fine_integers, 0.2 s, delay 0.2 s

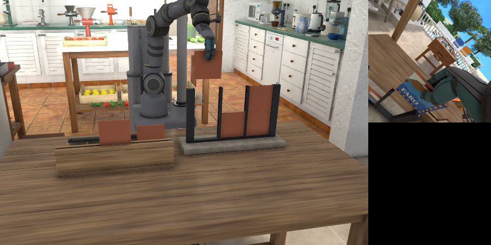R 475 153 1129, 5 0 -100, 100 0 5, 4, tips 14 29 104, 20 45 106, 5 45 105. Base. Camera 1632 -156 1339, -92 18 -36, 19 98 1
47509,15311,112877,21928,22014,625,350,1360,2920,10430,1997,4534,10556,492,4527,10490,0,0,0

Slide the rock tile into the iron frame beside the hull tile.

47521,15107,112947,21931,22016,632,0,1566,4128,10025,1819,3923,10326,481,4034,10247,2,1,1
